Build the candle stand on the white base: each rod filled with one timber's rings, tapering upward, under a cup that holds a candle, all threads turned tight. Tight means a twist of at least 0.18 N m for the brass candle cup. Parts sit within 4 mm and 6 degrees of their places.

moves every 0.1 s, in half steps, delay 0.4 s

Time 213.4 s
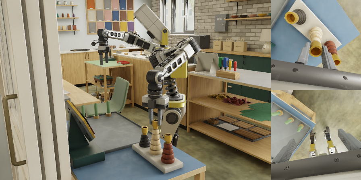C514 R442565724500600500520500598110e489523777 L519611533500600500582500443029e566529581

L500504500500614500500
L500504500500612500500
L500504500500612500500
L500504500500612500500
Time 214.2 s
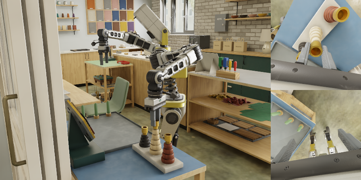C514 R442565724500600500520500598110e489523777 L519612533500600500434500424029e570537581

L500504500500604500500
L500506500500590500500
L500506500500554500500
L500504500500520500500
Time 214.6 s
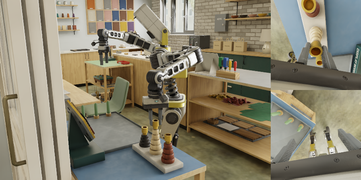C514 R442565724500600500520500598110e489523777 L519612533500600500400500497029e571540581

hold
hold
L500504500500496500510
L500504500500486500500
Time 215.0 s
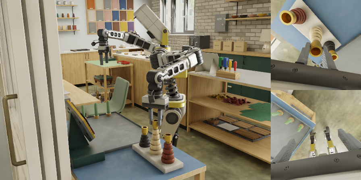C514 R442565724500600500520500598110e489523777 L519612533500600500412500548029e571542581

L500504500500454500500
L500502500500422500500
L500500500500402500500
L500500500500394500500
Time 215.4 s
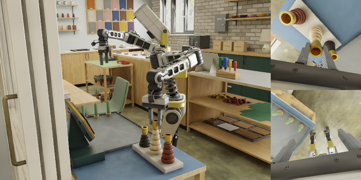C514 R442565724500600500520500598110e489523777 L519612533500600500412500547039e571542581

L500500500500390500500
L500500500500388500500
L500500500500386500500
L500500500500388500500
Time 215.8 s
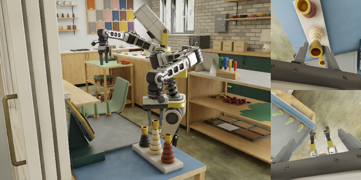C514 R442565724500600500520500598110e489523777 L519612533500600500400500490039e571540581

L500498500500388500500e497492500
L500498500500388500500
L500500500500388500500
L500500500500388500500
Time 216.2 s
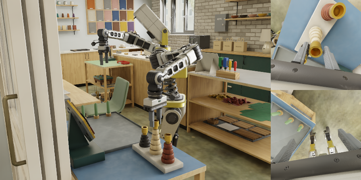C514 R442565724500600500520500598110e489523777 L519612533500600500441500420039e570537581

L500500500500388500500
L498500501501388502500
L500500500500388500500
L500498500500388500500
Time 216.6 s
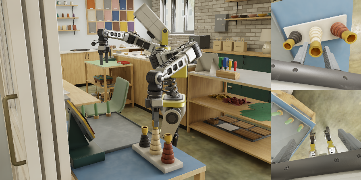C514 R442565724500600500520500598110e489523777 L519612533500600500529500404039e568533581

L500498500500388500500
L500500500500388500500
L500500500500388500500
L500500500500388500500
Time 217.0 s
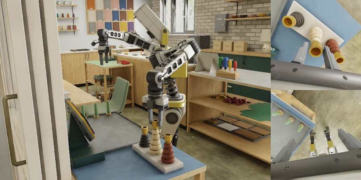C514 R442565724500600500520500598110e489523777 L519612533500600500586500448039e566530581

L500500500500388500500
L500500500500388500500
L500500500500388500500
L500498500500388500500
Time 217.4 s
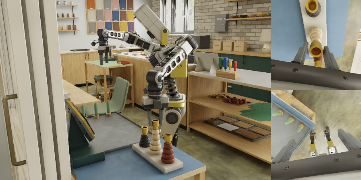C514 R442565724500600500520500598110e489523777 L519612533500600500596500529039e563525581

L500498500500396500500
L500500500500410500500
L500502500500446500500
L500500500498480501500
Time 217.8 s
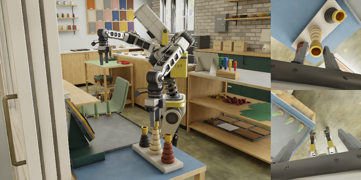C514 R442565724500600500520500598110e489523777 L519612533500600500543500590039e558520581

hold
hold
L500500500500506500485
L500500500500514500500
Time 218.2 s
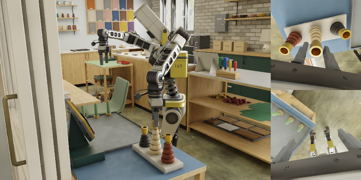C514 R442565724500600500520500598110e489523777 L519612533500600500490500600039e554516582

L500500500500544500500
L500500500500578500500
L500502500500600500500
L500502500500608500500
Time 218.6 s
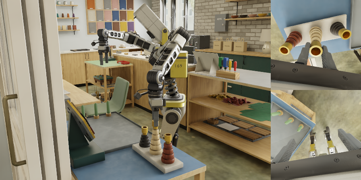C514 R442565724500600500520500598110e489523777 L519612533500600500493500600029e554516582

L500502500500610500500
L500502500500612500500
L500502500500612500500
L500502500500612500500
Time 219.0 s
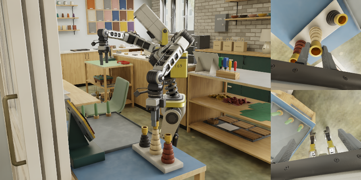C514 R442565724500600500520500598110e489523777 L519612533500600500550500587030e558519581

L499502498500612500500
L499502498500612500500
L499502498500612500500
L499504498500612500500
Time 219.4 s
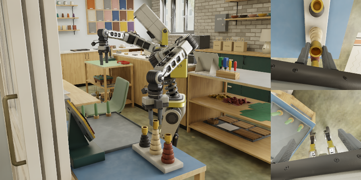C514 R442565724500600500520500598110e489523777 L519612534500600500598500522030e563525581

L500504500500614500500
L500504500500614500500
L500504500500612500500
L500504500500612500500
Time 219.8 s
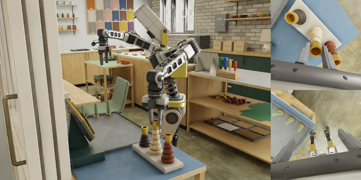C514 R442565724500600500520500598110e489523777 L519612533500600500582500442029e566530581

L500504500500612500500
L500504500500612500500
L500504500500612500500
L500504500500612500500
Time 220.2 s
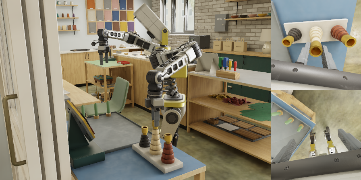C514 R442565724500600500520500598110e489523777 L519612533500600500501500400029e569535581

L500504500500612500500
L500504500500612500500
L500506500500612500500
L500506500500612500500
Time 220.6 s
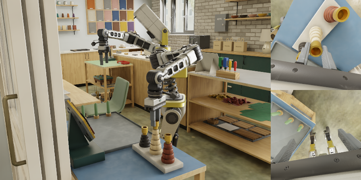C514 R442565724500600500520500598110e489523777 L519612533500600500434500425029e570537581

L500506500500606500500
L500506500500592500500
L500506500500556500500
L500506500500520500500
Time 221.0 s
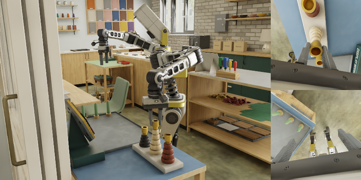C514 R442565724500600500520500598110e489523777 L519612533500600500400500498029e571540581

hold
L500506500500500500500
L500506500500500500510
L500506500500496500500
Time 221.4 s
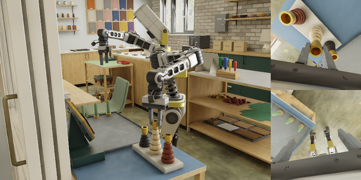C514 R442565724500600500520500598110e489523777 L519612533500600500413500550029e571542581

L499502498500486500500
L500498500500454500500
L500498500500422500500
L500500500500402500500
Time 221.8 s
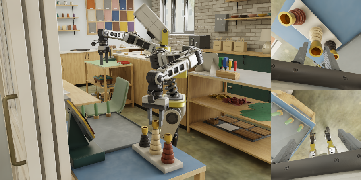C514 R442565724500600500520500598110e489523777 L519613533500600500413500550039e571542581

L500500500500392500500
L500500500500388500500
L500500500500388500500e497494500
L500500500500388500500
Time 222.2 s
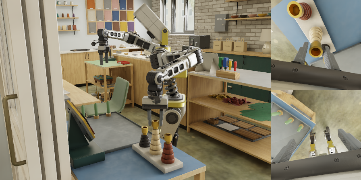C514 R442565724500600500520500598110e489523777 L519612533500600500401500511039e571541581

L500500500500388500500
L500500500500388500500
L498500501500388500500
L500498500500388500500
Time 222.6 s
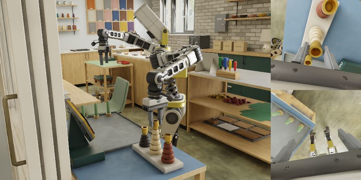C514 R442565724500600500520500598110e489523777 L519612533500600500424500435039e570538581

L500498500500388500500
L500500500500388500500
L500500500500388500500
L500500500500388500500
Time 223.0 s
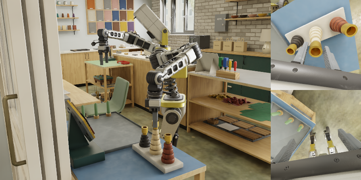C514 R442565724500600500520500598110e489523777 L519612533500600500498500400039e569535581

L500500500500388500500
L500500500500388500500
L500500500500388500500
L500500500498388501500
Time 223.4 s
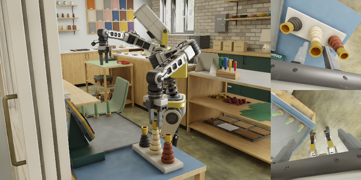C514 R442565724500600500520500598110e489523777 L519612533500600500572500431039e567531581

L500498500498388501500
L500498500500388500500
L500500500501388502500
L500500500500388500500
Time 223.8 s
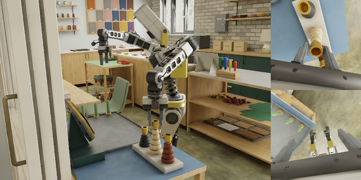C514 R442565724500600500520500598110e489523777 L519612533500600500600500507039e564527581

L500500500500388500500
L500500500500396500500
L500500500500408500500
L500500500500444500500
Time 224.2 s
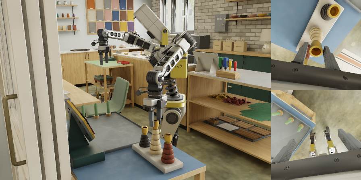C514 R442565724500600500520500598110e489523777 L519612533500600500562500579039e560522581

hold
L500500500500498500500
hold
L500500500500502500485
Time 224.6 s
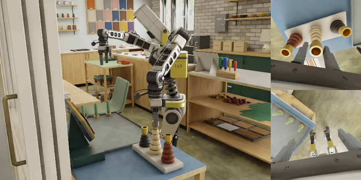C514 R442565724500600500520500598110e489523777 L519612533500600500494500600039e555517581

L500500500500504500500
L500500500500512500500
L500500500500544500500
L500500500500578500500
L500500500500598500500
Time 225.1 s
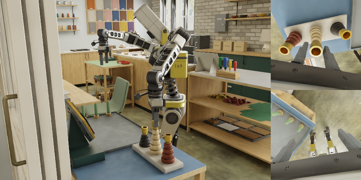C514 R442565724500600500520500598110e489523777 L519612533500600500492500600029e554516582

L500500500500606500500
L502502499500612500500
L502502499501612502500
L502502499501612502500
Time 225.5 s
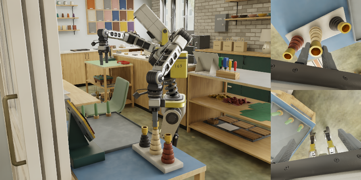C514 R442565724500600500520500598110e489523777 L519612533500600500523500597030e556518581

L499502498500612500500
L499502498500612500500
L499502498500612500500
L499502498500612500500
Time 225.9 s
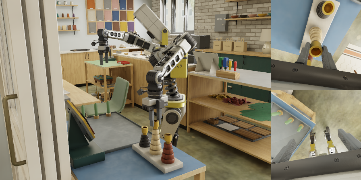C514 R442565724500600500520500598110e489523777 L519612534500600500586500550030e562524581

L499502498498612501500
L499502498498612501500
L499502498500612500500
L499502498500612500500
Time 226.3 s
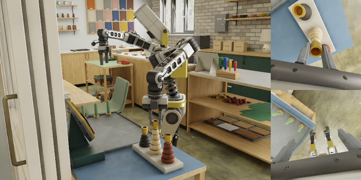C514 R442565724500600500520500598110e489523777 L519612534500600500595500470030e565529581

L499504498500614500500
L499504498500614500500
L499504498500612500500
L500504500500612500500
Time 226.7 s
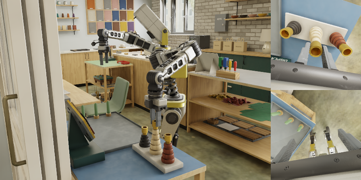C514 R442565724500600500520500598110e489523777 L519612533500600500542500409030e568533581

L500504500500612500500
L500504500500612500500
L500504500500612500500
L500504500500612500500
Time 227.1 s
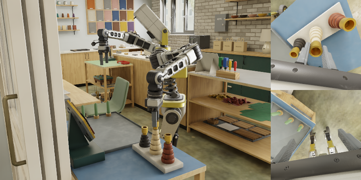C514 R442565724500600500520500598110e489523777 L519612533500600500461500408029e569537581

L500504500500612500500
L500504500500604500500
L500506500500590500500
L500504500500556500500
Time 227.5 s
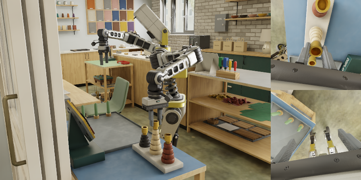C514 R442565724500600500520500598110e489523777 L519612533500600500406500467029e570540581

hold
hold
L500504500500500500500
hold
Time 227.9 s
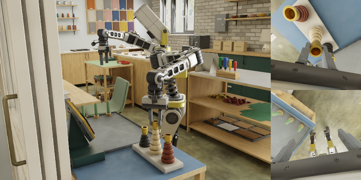C514 R442565724500600500520500598110e489523777 L519612533500600500409500541029e571542581

L500504500500498500510
L500504500500496500500
L500504500500488500500
L500500500500458500500
L500500500500428500500
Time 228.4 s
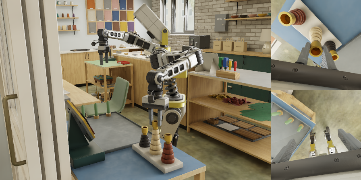C514 R442565724500600500520500598110e489523777 L519612533500600500413500550029e571542581

L500500500500406500500
L500500500500394500500e496494498
L500498500500388500500
L500498500500388500500
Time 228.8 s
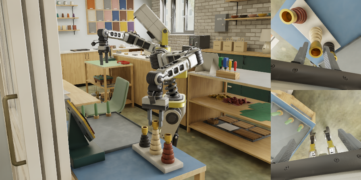C514 R442565724500600500520500598110e489523777 L519613533500600500407500537039e571542581

L500500500500388500500
L500500500501388502500
L500500500500388500500
L500500500500386500500
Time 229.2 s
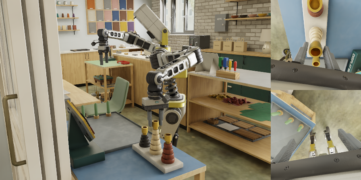C514 R442565724500600500520500598110e489523777 L519613533500600500411500454039e570539581

L498500501500388500500
L500500500500388500500
L500500500500388500500
L500498500500388500500
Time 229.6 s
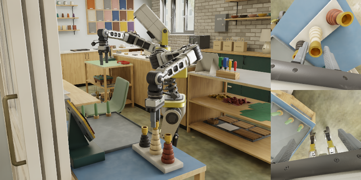C514 R442565724500600500520500598110e489523777 L519613533500600500465500406039e569537581

L500498500500388500500e494490499
L500500500500388500500
L500500500500388500500
L500500500500388500500
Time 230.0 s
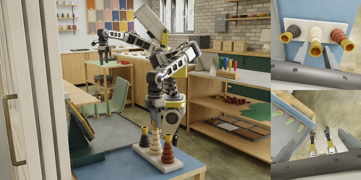C514 R442565724500600500520500598110e489523777 L519613533500600500546500411039e567533581

L500500500500388500500
L500500500498388501500
L500498500498388501500
L500498500500390500500
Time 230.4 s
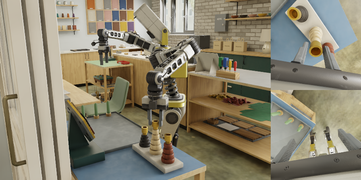C514 R442565724500600500520500598110e489523777 L519612533500600500599500485039e565528581

L500500500501398502500
L500500500500414500500
L500500500500448500500
hold
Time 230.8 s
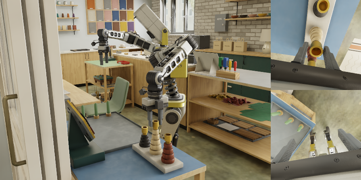C514 R442565724500600500520500598110e489523777 L519612533500600500584500554039e562524581

hold
L500500500500500500500
hold
hold
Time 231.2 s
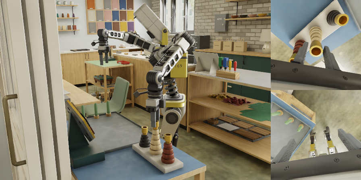C514 R442565724500600500520500598110e489523777 L519612533500600500538500592039e559521581

L500500500500504500485
L502500499500514500500
L502500499500546500500
L502500499500580500500
L502500499500600500500
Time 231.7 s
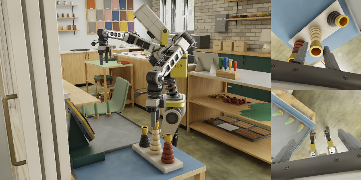C514 R442565724500600500520500598110e489523777 L519612533500600500537500593039e559521581

L502500499500608500500
L500500497500612500500
L500502497500612500500
L499502498500612500500
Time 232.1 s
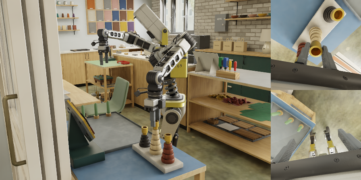C514 R442565724500600500520500598110e489523777 L519612534500600500565500576030e561523581

L499502498500612500500
L499502498500612500500
L499502498500612500500
L499502498500614500500
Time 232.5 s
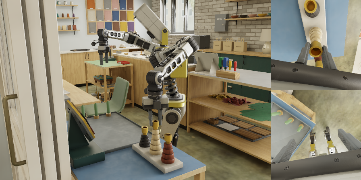C514 R442565724500600500520500598110e489523777 L519612534500600500600500505030e565528581

L499502498500614500500
L499502498500612500500
L499502498500612500500
L499502498500612500500
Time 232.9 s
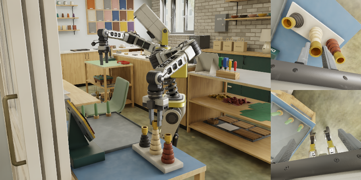C514 R442565724500600500520500598110e489523777 L519612534500600500571500430030e568532581

L497504500500612500500
L497504500500612500500
L498504501500612500500
L498504501500614500500
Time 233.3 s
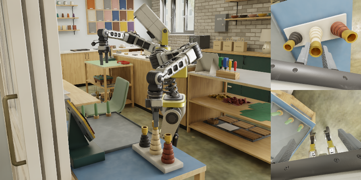C514 R442565724500600500520500598110e489523777 L519612533500600500495500400030e569536581

L498504501500614500500
L498504501500612500500
L500504500500612500500
L500504500500608500500
